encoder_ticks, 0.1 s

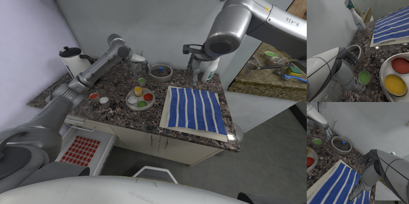R joints 82 56 -51 117 -113 97 -107, 551 -112 1086, 0 0 -100, 100 0 0, 104, tips 9 -10 133, 25 112 135, 7 113 135, -11 113 131. L joints 51 43 -31 103 70 -80 -2, 688 160 968, 0 0 -100, -57 82 0, 70, tips 12 -8 134, 25 -94 135, 6 -94 135, -12 -95 131. Torso joints 686. Base. Camera 132 10 1380, 63 8 -77, 13 -99 0
2977,2688,1467,3382,760,3152,828,104,9,-10,133,25,112,135,7,113,135,-11,113,131,2629,2535,1700,3220,2845,1139,2027,70,12,-8,134,25,-94,135,6,-94,135,-12,-95,131,686,0,0,2048

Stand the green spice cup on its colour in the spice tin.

2977,2687,1467,3382,761,3152,828,104,9,-10,133,25,112,135,7,113,135,-11,113,131,2628,2536,1700,3222,2845,1139,2028,70,12,-8,134,25,-93,135,6,-94,135,-12,-94,131,686,0,0,2048
